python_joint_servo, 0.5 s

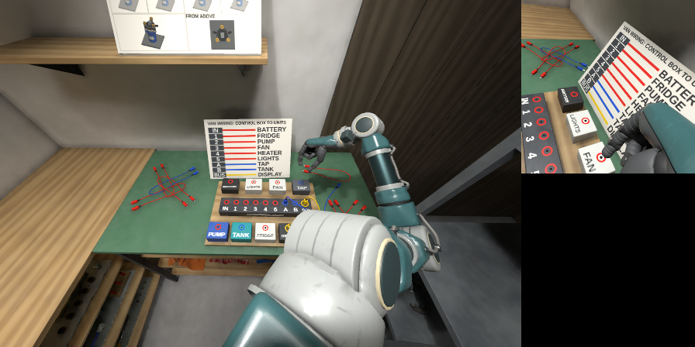R joints -39 36 77 106 91 -91 -17, 224 -517 1061, 9 38 -92, 99 -14 4, 13, tips 15 27 125, 15 67 126, 7 43 73, -10 41 65, -21 39 59. Torso joints 802. Base. Head -54 49. Camera 96 -68 1521, 39 -52 -76, -80 -59 0
arm.servo_j([-0.680, 0.628, 1.337, 1.855, 1.595, -1.591, -0.295])
arm.gripper.move(0.013)
arm.move_thumb(0.015, 0.027, 0.125)
arm.move_index(0.015, 0.067, 0.126)
arm.move_middle(0.007, 0.043, 0.073)
arm.move_ring(-0.010, 0.041, 0.065)
arm.move_little(-0.021, 0.039, 0.059)
torso.move(0.802)
base.move(0.000, 0.000, 0.000)
head.move(-0.935, 0.856)

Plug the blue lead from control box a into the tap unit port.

arm.servo_j([-0.746, 0.588, 1.394, 1.862, 1.371, -1.493, -0.556])
arm.move_index(0.015, 0.066, 0.125)
arm.move_middle(0.007, 0.044, 0.074)
arm.move_ring(-0.010, 0.041, 0.066)
